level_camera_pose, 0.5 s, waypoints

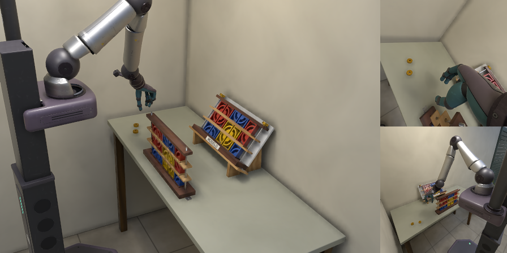R -190 748 1677, 0 100 -1, 52 0 86, 41, tips 15 19 125, 24 75 125, 6 75 125, -10 40 66, -22 39 59. Base. Camera 960, 2 45 89, 100 -4 0
R453687669500600499552500586041t500500500i500500500m500500500r500500500l500500500 B500500500

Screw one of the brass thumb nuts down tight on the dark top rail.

R438718709500600500512500599041l500500499
